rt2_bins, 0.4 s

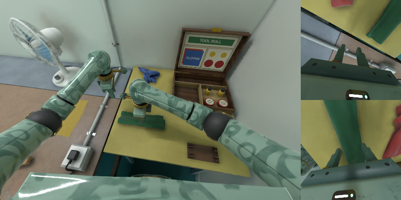R 418 58 835, 0 0 -100, 99 -11 0, 63. L 527 226 878, -1 0 -100, -99 -16 1, 35. Base. Head 3 54. Camera 133 4 1380, 58 3 -81, 5 -100 0

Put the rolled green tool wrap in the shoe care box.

0 117 128 114 128 128 129 123 128 128 128 128 128 128 174 128 128 128 128 128
